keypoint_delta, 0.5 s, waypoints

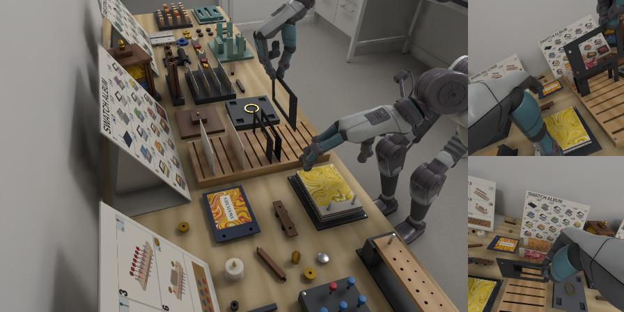R 106 411 768, 9 95 -29, -99 7 -8, 0, tips 21 50 152, 25 67 154, 9 56 79. L 231 522 558, -27 96 6, 92 24 30, 119, tips 21 23 147, 30 -139 148, 6 -139 149. Base. Camera 650, 0 67 74, 100 1 0

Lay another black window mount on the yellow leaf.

R431515417580475521575493522t502515495i503485494m500500500 L536464520407512452449417465t500500500i501500500m500500500 B500500500
